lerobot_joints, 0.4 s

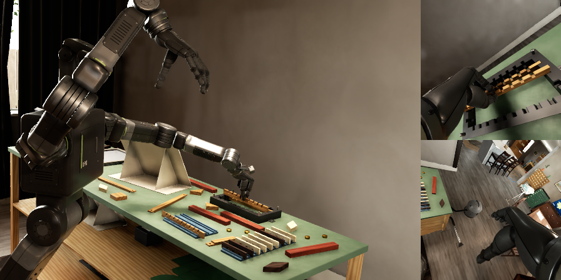R joints 130 42 -68 78 -93 114 -145, 423 -272 1469, 0 0 -100, 100 0 0, 96, tips 15 -12 123, 21 106 124, 4 106 125, -13 107 122, -28 104 102. L joints 70 57 -84 56 47 -57 71, 558 610 922, 1 6 -100, -55 -83 -6, 0, tips 15 -36 125, 17 -52 126, 6 -44 68, -10 -41 61, -22 -40 55. Torso joints 373. Base. Camera 677 -1458 1572, -14 97 -19, 99 16 7
{"right_j1.pos": 130.5, "right_j2.pos": 42.5, "right_j3.pos": -68.3, "right_j4.pos": 77.5, "right_j5.pos": -92.8, "right_j6.pos": 114.0, "right_j7.pos": -145.0, "right_grip.pos": 100, "right_thumb_x.pos": 14.9, "right_thumb_y.pos": -12.1, "right_thumb_z.pos": 123.0, "right_index_x.pos": 21.1, "right_index_y.pos": 105.7, "right_index_z.pos": 124.2, "right_middle_x.pos": 3.9, "right_middle_y.pos": 106.3, "right_middle_z.pos": 125.3, "right_ring_x.pos": -12.5, "right_ring_y.pos": 106.7, "right_ring_z.pos": 121.6, "right_little_x.pos": -28.2, "right_little_y.pos": 104.4, "right_little_z.pos": 102.2, "left_j1.pos": 70.2, "left_j2.pos": 57.4, "left_j3.pos": -83.7, "left_j4.pos": 55.5, "left_j5.pos": 47.2, "left_j6.pos": -57.2, "left_j7.pos": 70.7, "left_grip.pos": 0, "left_thumb_x.pos": 15.1, "left_thumb_y.pos": -36.0, "left_thumb_z.pos": 124.8, "left_index_x.pos": 16.6, "left_index_y.pos": -51.7, "left_index_z.pos": 125.6, "left_middle_x.pos": 6.5, "left_middle_y.pos": -44.2, "left_middle_z.pos": 68.3, "left_ring_x.pos": -10.2, "left_ring_y.pos": -41.0, "left_ring_z.pos": 60.6, "left_little_x.pos": -21.8, "left_little_y.pos": -40.0, "left_little_z.pos": 54.7, "t1.pos": 373.1, "forward.pos": 0.0, "left.pos": 0.0, "turn_left.pos": 0.0}

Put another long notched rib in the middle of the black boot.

{"right_j1.pos": 130.5, "right_j2.pos": 42.5, "right_j3.pos": -68.3, "right_j4.pos": 77.5, "right_j5.pos": -92.8, "right_j6.pos": 114.0, "right_j7.pos": -145.0, "right_grip.pos": 100, "right_thumb_x.pos": 14.9, "right_thumb_y.pos": -12.0, "right_thumb_z.pos": 123.1, "right_index_x.pos": 21.1, "right_index_y.pos": 105.6, "right_index_z.pos": 124.3, "right_middle_x.pos": 3.9, "right_middle_y.pos": 106.3, "right_middle_z.pos": 125.3, "right_ring_x.pos": -12.6, "right_ring_y.pos": 106.7, "right_ring_z.pos": 121.6, "right_little_x.pos": -28.2, "right_little_y.pos": 104.3, "right_little_z.pos": 102.2, "left_j1.pos": 69.4, "left_j2.pos": 57.2, "left_j3.pos": -83.2, "left_j4.pos": 54.9, "left_j5.pos": 47.6, "left_j6.pos": -55.6, "left_j7.pos": 71.1, "left_grip.pos": 0, "left_thumb_x.pos": 15.6, "left_thumb_y.pos": -41.9, "left_thumb_z.pos": 123.1, "left_index_x.pos": 16.8, "left_index_y.pos": -50.7, "left_index_z.pos": 124.6, "left_middle_x.pos": 6.5, "left_middle_y.pos": -44.3, "left_middle_z.pos": 68.2, "left_ring_x.pos": -10.3, "left_ring_y.pos": -41.2, "left_ring_z.pos": 60.5, "left_little_x.pos": -21.5, "left_little_y.pos": -40.0, "left_little_z.pos": 54.6, "t1.pos": 373.2, "forward.pos": -0.2, "left.pos": 0.0, "turn_left.pos": 0.0}
